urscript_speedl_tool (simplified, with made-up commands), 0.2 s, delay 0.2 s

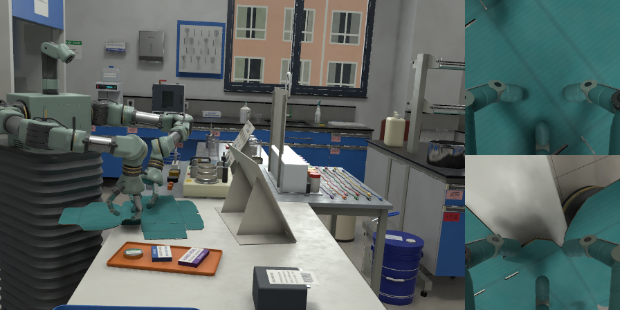R -329 494 1529, -9 99 10, -66 -13 74, 53, tips 0 -36 135, 29 17 135, -29 17 135. L -313 518 1728, -19 88 -43, -97 -23 -4, 51, tips 0 34 135, 29 -17 135, -29 -17 135. Base. Camera 1389, 1 17 98, 100 -5 0

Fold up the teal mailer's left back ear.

right: speedl(in_tool([0.040, -0.078, 0.017, -0.18, -0.08, -0.03]), a=5)
right: rq_move(168)
right: set_thumb([0.000, 0.000, 0.000])
right: set_index([0.000, 0.000, 0.000])
right: set_middle([0.000, 0.000, 0.000])
left: speedl(in_tool([-0.002, -0.001, -0.001, 0.00, 0.00, 0.00]), a=5)
left: rq_move(140)
left: set_thumb([0.000, 0.000, 0.000])
left: set_index([0.000, 0.000, 0.000])
left: set_middle([0.000, 0.000, 0.000])
set_base([0.000, 0.000, 0.00])
